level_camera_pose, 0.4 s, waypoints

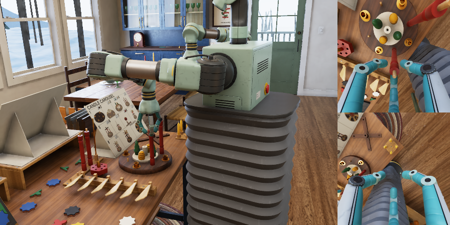R 113 316 1606, 0 100 0, 100 0 -9, 44, tips 0 -30 146, 26 15 147, -26 15 147. L -96 482 1268, 0 100 1, 76 0 65, 33, tips 0 25 146, 21 -12 146, -22 -12 146. Base. Camera 672, -1 30 95, 100 3 0
R528579652500600500600500491044t500500500i500500500m500500500 L476620567500600501576500565033t500500500i500500500m500500500 B500500500

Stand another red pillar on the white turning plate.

Rt500499500i500500499 L476618567500600501576500565035i501499500
